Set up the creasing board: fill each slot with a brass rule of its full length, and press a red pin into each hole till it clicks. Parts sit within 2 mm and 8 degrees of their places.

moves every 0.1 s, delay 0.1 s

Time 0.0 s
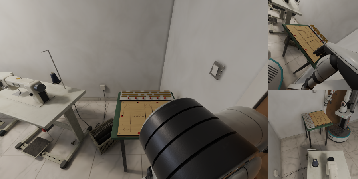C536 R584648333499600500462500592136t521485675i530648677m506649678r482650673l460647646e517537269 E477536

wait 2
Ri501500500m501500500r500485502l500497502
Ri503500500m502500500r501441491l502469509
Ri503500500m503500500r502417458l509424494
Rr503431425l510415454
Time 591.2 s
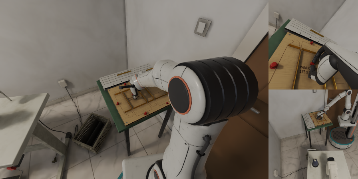C545 R499661394499600499488501599000t524550654i526579656m509563592r485560581l469559574e529533283 E492545

Rt500499500i500501500
Ri500501500
Rt500498500i500502500
Rt500498500i500502500
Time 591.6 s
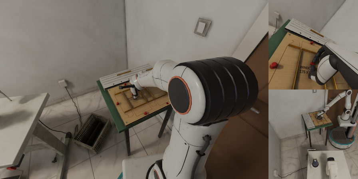C545 R499661394499600499488501599002t524549654i526581656m509563592r485560581l469559574e529533283 E492545

R501499499t500495500i499505500m500500501r500500501l500500501
Rt500494500i498510500m500499507r500499502l501497504
Rt500497500m500500508r501496505l500499504
Ri499504500m500500509r500498508
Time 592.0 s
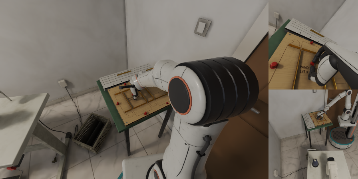C545 R500661394499600499488501599009t524544654i525586656m509563594r485559583l469558576e529533282 E492545

R500499500m500500507l501498504
R500498500r500501505l502498505
R500497499i500499500r500500503l501498504
R501494499m499500501r500500503l500500503
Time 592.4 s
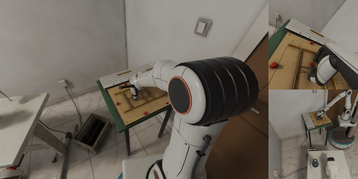C545 R499661394499600499488501599012t524543654i525591656m509562604r486557591l470555581e529533282 E492545

R501492500500501498500
R500493500500501495500
R499495499501500492500m500500501
R499495499502499488500
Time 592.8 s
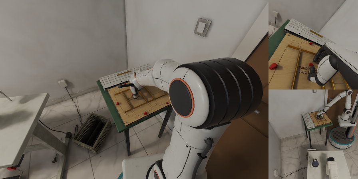C545 R500658394504600499489502599011t524543654i525590656m509562605r486557594l469555584e529533281 E492545

R499494500502499486500
R498493500502500485500
R498494499502500484500
R498495499502500484500
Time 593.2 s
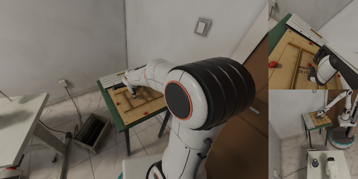C545 R500655394525597502489501599011t524543654i525590656m509562605r486557594l469555584e526533282 E492545

R498497499501500484500
R499499499501500484500
R499500500502499484500
R498500499502499484500
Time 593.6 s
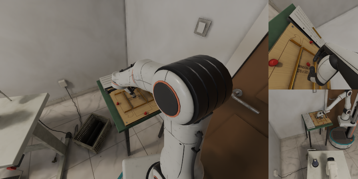C545 R501654394547588504489501599011t524543654i525590656m509562605r486557594l469555584e520535286 E492545

R498500499502500484500
R499500499502500485500
R499501499501500485500
R499500499501500487500
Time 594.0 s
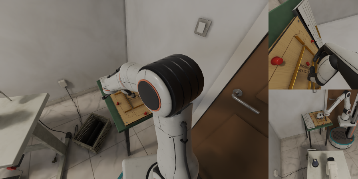C545 R501653394567574507488501599011t524543654i525590656m509562605r486557594l469555584e513538292 E492545

R499501499501500489500
R500500499501500492500
R500500499500500495500
R501499499500500498500
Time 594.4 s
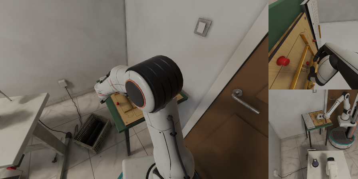C545 R501653394577564508489501599011t524543654i525590656m509562605r486557594l469555584e509541295 E492545

hold
hold
hold
R501500500
R501502500
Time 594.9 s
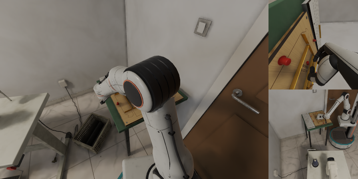C545 R501653394577563508489501599011t524543654i525590656m509562605r486557594l469555584e508541295 E492545

R501504499
R501505499
R501505500
R501505500
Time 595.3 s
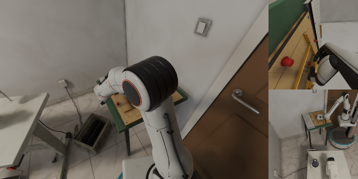C545 R501655394577563508489502599011t524543654i525590656m509562605r486557594l469555584e508541296 E492545

R501504499
R501503499
R501503499
R501503499
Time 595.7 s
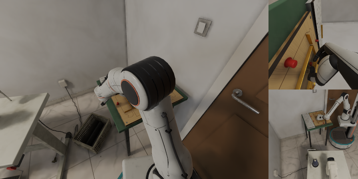C545 R501657394577563508489501599011t524543654i525590656m509562605r486557594l469555584e507542297 E492545

R501502499
R501502499
R501502499
R501502500
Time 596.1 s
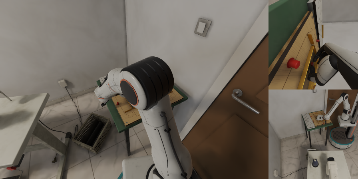C545 R501659394578563508489502599011t524543654i525590656m509562605r486557594l469555584e506543298 E492545

R501502500
R501499499
R501499499
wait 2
Rt501501500
hold
Rt501502500i500498500
Rt501504500i501495500
hold
Rt500503500i500495500
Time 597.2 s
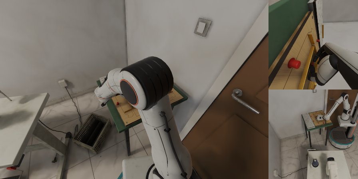C545 R501659394577563508489502599007t524546654i525588656m509562605r486557594l469555584e506543298 E492545

Rt500503500i500495500
Ri500495500
Rt500503500i501495500
Rt500503500i501495500
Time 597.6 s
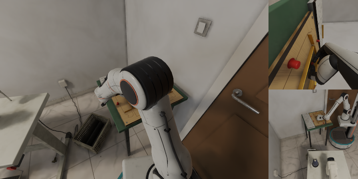C545 R501659394577563508489501599002t524549654i525584657m509562605r486557594l469555584e506543298 E492545

Rt500504500i501495500
Rt500499500i500499499
Rt500501499i500497498m500500499r500500499l501500499
Rt501502498i501496497m500499495r500500496l501501496
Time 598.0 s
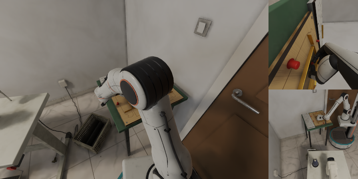C545 R501659394577563508489501599000t524550655i526581657m509562605r486557594l469555584e506543298 E492545

hold
R501499499t501503499m500500495r500500496l501501496
R501497499t500503499m500500495r500500496l501501497
R501494499i500497499r500501496l501501497
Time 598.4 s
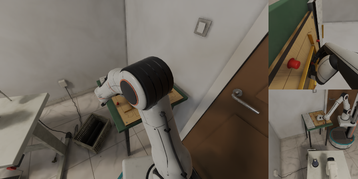C545 R501659394577563508489501599000t525551654i526580656m509561599r486557589l470556579e506542298 E492545

R501491499t500502500i500498500m500500496r500501496l500501497
R501489500m500501498r500502498
R501488500m500501500l500499500
R502485499t500502499l500499501
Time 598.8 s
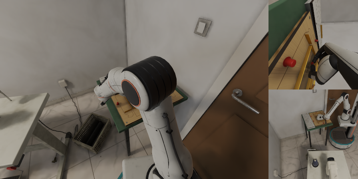C545 R501655394577563508489501599000t525550655i526580657m509562595r486558585l470558576e507541296 E492545

R501484499
R501489499
hold
R501499500
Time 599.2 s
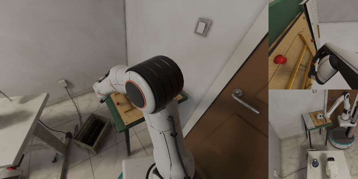C545 R501650394577563508489501599000t524551655i526581657m509562596r486559585l469557577e510540294 E492545

hold
hold
R501499501500500501500
R500498504499499503500
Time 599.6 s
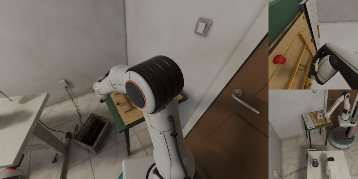C545 R501650394577563508489502599000t524551655i526581657m509562596r486559585l469557577e509540294 E492545

R499497508499499506500
R498496512498499509500
R497496516497499512500
R497496518498499513500
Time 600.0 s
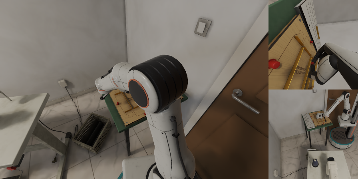C545 R499649399571571507487503599000t524551655i526581657m509562596r486559585l469557577e513539294 E492545

R497496519498499514500t500503499i500497499r500500501
R497495518497498514500r499500500
R497495518497498514500t500504498i500496498m500501499r500500499l501501499
R497496518498499514500m500501498r500501498
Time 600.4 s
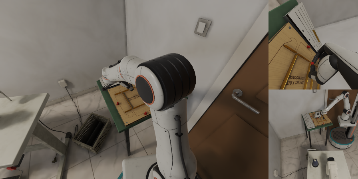C545 R497649407555583504485505599000t524551654i526580657m509562596r486559585l469557577e516538295 E492545

R497497517498499515500m500501497r500501497l500501498
R497497516498498515500l500501498
R498497516498498514500m500500498
R498498515498499514500
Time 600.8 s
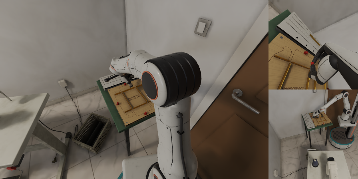C545 R494649415536593501482506598000t524551654i526580657m509563593r486560583l469558575e519539298 E492545

R498498514498499514500
R498498514497499514500
R498499514497499514500
R498500514498498514500
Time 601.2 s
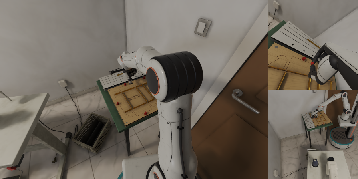C545 R491649421517599497479507598000t524551654i526580657m509563592r486560582l469558574e522540302 E492545

R499501512498498514500
R499501511497499514500
R498501511497499515500
R498502510497499515500
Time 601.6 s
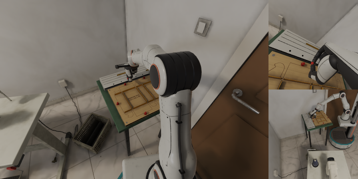C545 R489649427497600493476506597000t524551654i526580657m509563592r486560582l469558574e525543308 E492545

R499503510497499514500
R499503509497499514500
R498503508497499514500
R498503508497499515500
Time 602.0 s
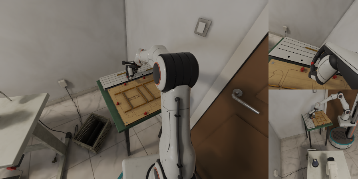C545 R487650431479597489473505596000t524551654i526580657m509563592r486560582l469558574e527546313 E492545

R499504507497499515500
R499504506497499514500
R499504505497499514500
R499505504497499514500
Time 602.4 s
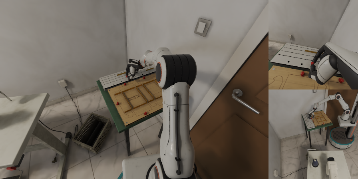C545 R485651435458589484470504595000t524551654i526580657m509563592r486560582l469558574e532553322 E492545

R500504503498499513500
R501503501498499512500
R501502500498499508500
R500501500499500505500
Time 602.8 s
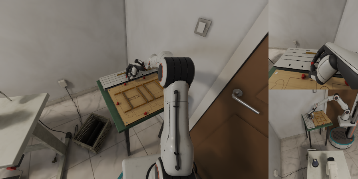C545 R484653436444580480468501595000t524551654i526580657m509563592r486560582l469558574e534556326 E492545

Rt501503499r500500499
Rt501502499i501497499m500500501r499500500l501500501
Rm500500503r500499502l501499502
hold
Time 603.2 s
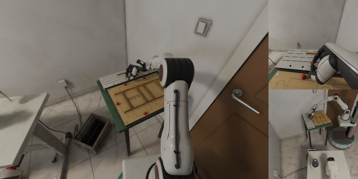C545 R484653436441578479468501595000t525551654i526580657m509563592r486560582l469558575e535558327 E492545

Ri500497499m500499503r500499502l501499502
hold
R500499498
hold
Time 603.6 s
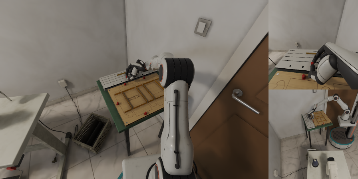C545 R484653436441578479468501595000t525551654i526580657m509562595r486559585l470557577e535558327 E492545

hold
hold
R505500501
R509502502500501500500
R510503503
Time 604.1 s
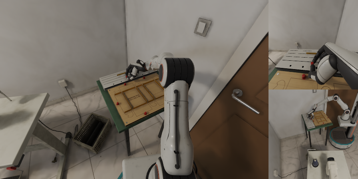C545 R485653437441578480469501595000t525551654i526580657m509562596r486559585l470557577e536558327 E492545

R507503503
R504502501
hold
hold
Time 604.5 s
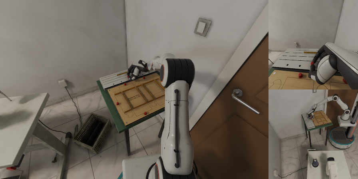C545 R488655438440578480469501595000t525551654i526580657m509562596r486559585l470557577e536559328 E492545

hold
R501499500
R501500500501501499500
R501501500
R500501499500500500500
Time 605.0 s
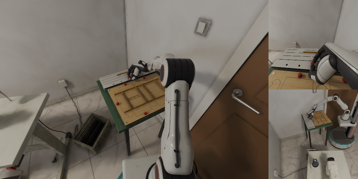C545 R488655438441578481470501595000t525551654i526580657m509562596r486559585l470557577e536559328 E492545

R500502499
R500502499
R500501499
R500501499
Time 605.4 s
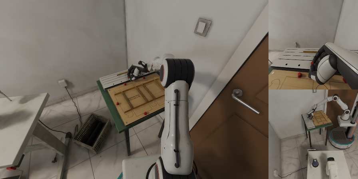C545 R488656438441578481470501595000t525551654i526580657m509562596r486559585l470557577e536559328 E492545

R500502499
R500502499
R501501499
R500499499
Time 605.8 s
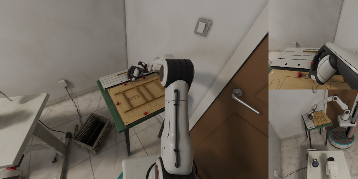C545 R488657438441578481470501595000t525551654i526580657m509562596r486559585l470557577e536560329 E492545

hold
hold
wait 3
Rt500503499
R500499499501500498500
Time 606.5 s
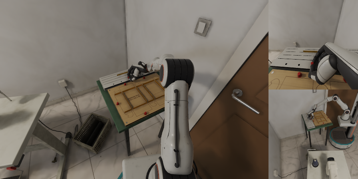C545 R488657438441578481470501595000t525551654i526580657m509562596r486559585l470557577e536559329 E492545

R500499498501500496500
R499499498501500496500t500502499
R499500499501500497500
R500500499501500498500
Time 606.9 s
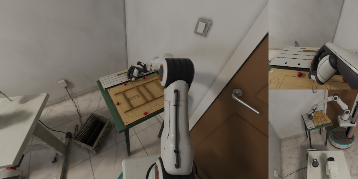C545 R488657438445581482470501595000t524551654i526580657m509562596r486559585l470557577e535558327 E492545

R500500499r500500501
Rm500500501
hold
hold
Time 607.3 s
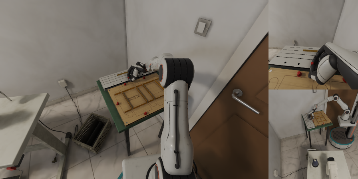C545 R488658438446582482470501595000t524551654i526580657m509562596r486559586l470557577e535558327 E492545

Rt500502500i500498499
Rt500501500i500499500
Rt500499500i500501500
Rt500498500i500502500
Rt500497500i500502500
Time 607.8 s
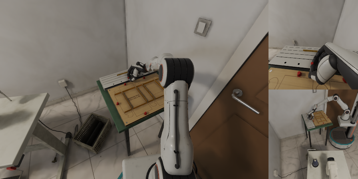C545 R488658438446582482470501595000t524550655i526581657m509562596r486559586l470557577e535558327 E492545

Rt500497500i499503500
Rt500494500i499507500m500500502r500499502l500499502
Ri499507499m500500503r500498504
Rt500497500i499506499m500501505r500498504l500499502
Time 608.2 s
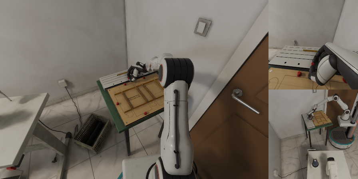C545 R488658438446582482470501595008t524545654i525586657m509562598r486558587l469556578e535558327 E492545

Ri499504499m500500503r500500503l501500502
Rt500501500i500500501m500500503r500500503l501500502
Ri500498500m499500503r500500503l501500502
R500498499i500499500m499500504r500500503l500500504
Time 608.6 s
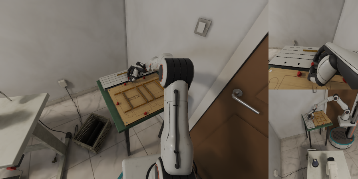C545 R488658438446582482470501595011t524544654i525590657m509562603r486557592l470556581e535558327 E492545

R501495499t500501500i500499499m500500503
R502490500t500503499i500497499m500500499r500501498l501500500
R503485500t500499500i500499500m500500499r500500499l501500500
R502484500501500498500t500501500i500499500m500500501
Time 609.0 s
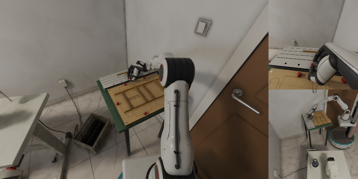C545 R488655438446582482470501595008t524546654i525589656m509562604r486557592l470556583e535557327 E492545

R501485499502500493500t500499501r500500502l500500501
R499487498504499488500
R498489498505499485500
R497492498505500483500
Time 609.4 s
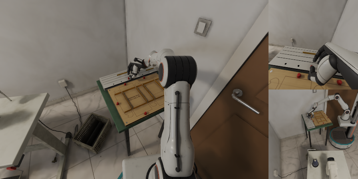C545 R489649438459590486470501595009t524545655i525589656m509561605r486557594l470556584e532552321 E492545

R497495498506500482500
R498499498506500482500
R498501498506500483500
R498502499505500484500
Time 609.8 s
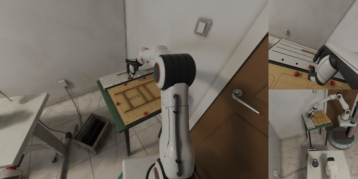C545 R489649438484599494470501595009t524545655i525589656m509561605r486557594l470556584e527548316 E492545

R498502498504500486500
R498502498504499489500
R499501499
hold
